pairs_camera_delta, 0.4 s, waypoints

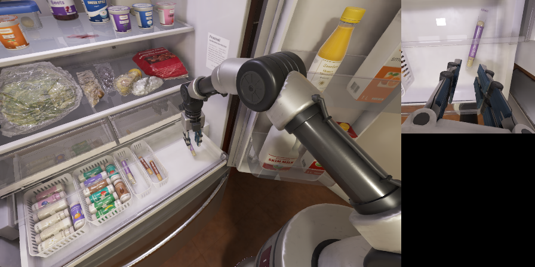R -36 35 817, -4 71 70, 93 -23 29, 34. Camera 706, 4 -70 -71

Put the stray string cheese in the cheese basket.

position x=+4 y=-4 z=+5 rotation rx=+0.7 ry=+0.4 rz=+0.7
